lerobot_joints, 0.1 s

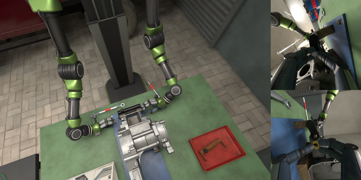R joints 21 17 48 44 -89 -122, 493 -155 868, -2 100 -2, 1 2 100, 12, tips 0 -15 129, 12 15 131, -12 14 131. L joints 8 5 61 62 -66 -139, 480 47 864, 0 -100 1, 48 -1 -88, 4, tips 0 10 143, 12 -11 145, -12 -11 145. Torso joints 725. Base. Camera 721 -56 1682, -43 10 -90, 33 94 -5
{"right_j1.pos": 20.5, "right_j2.pos": 17.3, "right_j3.pos": 48.3, "right_j4.pos": 44.2, "right_j5.pos": -89.0, "right_j6.pos": -121.9, "right_grip.pos": 10, "right_thumb_x.pos": 0.0, "right_thumb_y.pos": -14.7, "right_thumb_z.pos": 129.4, "right_index_x.pos": 11.5, "right_index_y.pos": 14.5, "right_index_z.pos": 130.8, "right_middle_x.pos": -11.5, "right_middle_y.pos": 14.2, "right_middle_z.pos": 131.3, "left_j1.pos": 7.9, "left_j2.pos": 4.9, "left_j3.pos": 61.4, "left_j4.pos": 62.1, "left_j5.pos": -66.1, "left_j6.pos": -138.7, "left_grip.pos": 3, "left_thumb_x.pos": 0.0, "left_thumb_y.pos": 10.4, "left_thumb_z.pos": 143.5, "left_index_x.pos": 11.5, "left_index_y.pos": -11.1, "left_index_z.pos": 145.4, "left_middle_x.pos": -11.5, "left_middle_y.pos": -10.8, "left_middle_z.pos": 145.5, "t1.pos": 724.5, "forward.pos": 0.0, "left.pos": 0.0, "turn_left.pos": 0.0}

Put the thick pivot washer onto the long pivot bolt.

{"right_j1.pos": 20.7, "right_j2.pos": 17.1, "right_j3.pos": 47.6, "right_j4.pos": 45.7, "right_j5.pos": -88.5, "right_j6.pos": -121.8, "right_grip.pos": 0, "right_thumb_x.pos": 0.0, "right_thumb_y.pos": -10.2, "right_thumb_z.pos": 127.0, "right_index_x.pos": 11.5, "right_index_y.pos": 10.1, "right_index_z.pos": 128.4, "right_middle_x.pos": -11.5, "right_middle_y.pos": 8.9, "right_middle_z.pos": 128.5, "left_j1.pos": 7.8, "left_j2.pos": 4.8, "left_j3.pos": 61.6, "left_j4.pos": 61.9, "left_j5.pos": -66.0, "left_j6.pos": -138.6, "left_grip.pos": 0, "left_thumb_x.pos": 0.0, "left_thumb_y.pos": 1.6, "left_thumb_z.pos": 139.7, "left_index_x.pos": 11.5, "left_index_y.pos": -3.8, "left_index_z.pos": 142.6, "left_middle_x.pos": -11.5, "left_middle_y.pos": -3.4, "left_middle_z.pos": 142.7, "t1.pos": 724.6, "forward.pos": -0.1, "left.pos": 0.0, "turn_left.pos": 0.0}
